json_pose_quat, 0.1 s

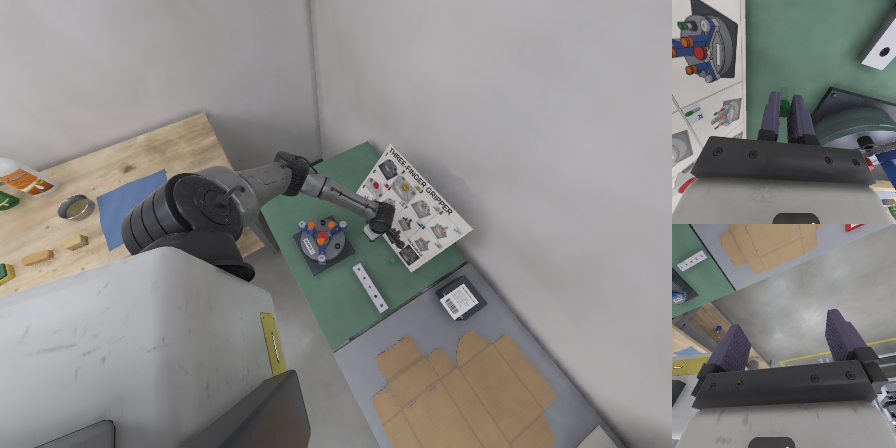R 319 -408 697, 0 0 -100, 0 -100 0, 94. L 434 306 85, 0 0 -100, -96 -26 0, 13. Base. Head 70 66. Camera 181 56 918, 14 38 -91, 94 -34 0
{"right": {"position": [0.319, -0.408, 0.697], "rotation": [0.001, -1.000, 0.000, -0.001], "gripper": 0.094}, "left": {"position": [0.434, 0.306, 0.085], "rotation": [0.001, -0.794, 0.607, 0.000], "gripper": 0.013}, "base": [0.000, 0.000, 0.000], "head": [1.222, 1.151]}

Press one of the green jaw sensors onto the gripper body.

{"right": {"position": [0.318, -0.408, 0.697], "rotation": [0.000, -1.000, 0.000, 0.000]}, "left": {"position": [0.393, 0.308, 0.113], "rotation": [0.000, -0.829, 0.560, -0.001], "gripper": 0.000}}
